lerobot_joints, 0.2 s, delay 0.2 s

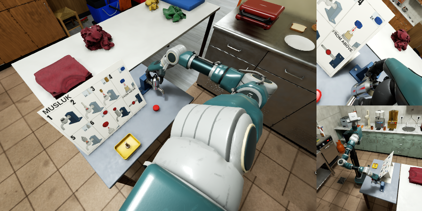R joints -33 59 30 97 73 -51 -17, 397 -512 146, -1 -1 -100, 100 7 -1, 50, tips 15 14 124, 24 79 125, 6 79 125, -10 41 64, -22 39 57. Torso joints 822. Base. Head -57 57. Camera 88 -65 729, 29 -45 -84, -84 -54 0
{"j1.pos": -33.3, "j2.pos": 59.2, "j3.pos": 29.9, "j4.pos": 96.8, "j5.pos": 73.2, "j6.pos": -50.6, "j7.pos": -17.0, "grip.pos": 52, "thumb_x.pos": 15.3, "thumb_y.pos": 14.3, "thumb_z.pos": 124.4, "index_x.pos": 23.7, "index_y.pos": 78.8, "index_z.pos": 125.2, "middle_x.pos": 5.9, "middle_y.pos": 79.2, "middle_z.pos": 125.1, "ring_x.pos": -9.9, "ring_y.pos": 41.3, "ring_z.pos": 63.7, "little_x.pos": -21.7, "little_y.pos": 39.2, "little_z.pos": 57.4, "t1.pos": 821.5, "forward.pos": 0.0, "left.pos": 0.0, "turn_left.pos": 0.0, "pan.pos": -57.3, "tilt.pos": 57.2}

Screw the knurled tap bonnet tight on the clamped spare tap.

{"j1.pos": -15.6, "j2.pos": 66.2, "j3.pos": 15.1, "j4.pos": 76.9, "j5.pos": 102.9, "j6.pos": -70.0, "j7.pos": -73.3, "grip.pos": 52, "thumb_x.pos": 15.2, "thumb_y.pos": 14.4, "thumb_z.pos": 124.4, "index_x.pos": 23.7, "index_y.pos": 78.6, "index_z.pos": 125.2, "middle_x.pos": 5.9, "middle_y.pos": 79.8, "middle_z.pos": 124.9, "ring_x.pos": -9.9, "ring_y.pos": 40.4, "ring_z.pos": 65.3, "little_x.pos": -20.9, "little_y.pos": 39.1, "little_z.pos": 59.3, "t1.pos": 821.5, "forward.pos": 0.0, "left.pos": 0.0, "turn_left.pos": 0.0, "pan.pos": -57.3, "tilt.pos": 57.1}
